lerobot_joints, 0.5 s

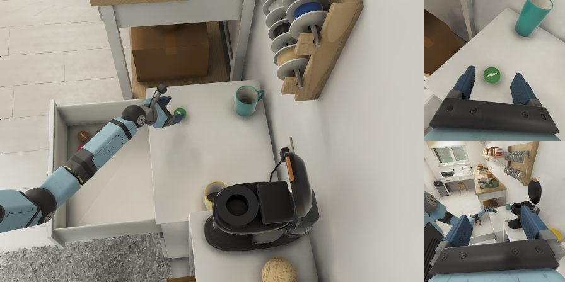R joints 51 19 -21 137 -105 68 5, 398 -59 719, 22 97 -7, 97 -22 12, 94. L joints 11 16 43 66 -150 34 -32, 546 768 78, 73 39 -56, 47 -88 0, 70. Torso joints 304. Camera 525 -19 1515, 9 41 -91, 99 -12 4
{"right_j1.pos": 51.0, "right_j2.pos": 19.4, "right_j3.pos": -21.1, "right_j4.pos": 137.4, "right_j5.pos": -105.3, "right_j6.pos": 67.5, "right_j7.pos": 4.7, "right_grip.pos": 100, "left_j1.pos": 11.1, "left_j2.pos": 16.5, "left_j3.pos": 42.6, "left_j4.pos": 66.1, "left_j5.pos": -149.6, "left_j6.pos": 33.5, "left_j7.pos": -32.0, "left_grip.pos": 74, "t1.pos": 304.4}

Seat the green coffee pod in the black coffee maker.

{"right_j1.pos": 51.0, "right_j2.pos": 19.4, "right_j3.pos": -21.2, "right_j4.pos": 137.4, "right_j5.pos": -105.3, "right_j6.pos": 67.5, "right_j7.pos": 4.7, "right_grip.pos": 100, "left_j1.pos": 16.0, "left_j2.pos": 21.2, "left_j3.pos": 37.9, "left_j4.pos": 50.0, "left_j5.pos": -140.8, "left_j6.pos": 24.4, "left_j7.pos": -39.4, "left_grip.pos": 62, "t1.pos": 304.4}
